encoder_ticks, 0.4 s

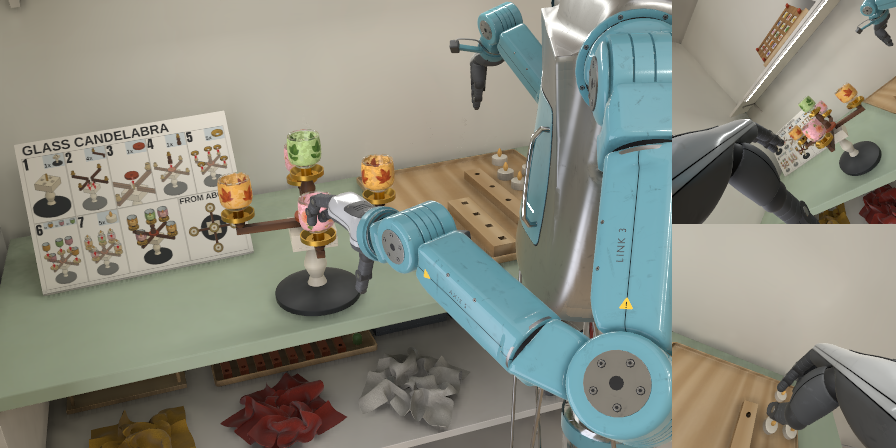R joints -6 24 61 114 7 -93 34, 217 -665 215, 12 -1 -99, 10 -100 2, 9, tips 15 30 124, 15 64 126, 7 44 74. L joints 4 46 -24 134 45 -35 -2, 389 107 255, 38 -42 -83, -55 61 -56, 96, tips 15 12 123, 21 -106 124, 4 -106 125. Torso joints 419. Base. Camera 195 1049 763, 18 -88 -44, -98 -17 -8
1984,2317,2738,3348,2122,986,2437,9,15,30,124,15,64,126,7,44,74,2089,2570,1773,3569,2559,1654,2028,96,15,12,123,21,-106,124,4,-106,125,419,0,0,2048

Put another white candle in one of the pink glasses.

1927,2275,2826,3348,2069,972,2421,9,15,30,124,15,65,126,6,44,74,2089,2569,1773,3569,2559,1654,2028,96,15,12,123,21,-106,124,4,-106,125,418,0,0,2048
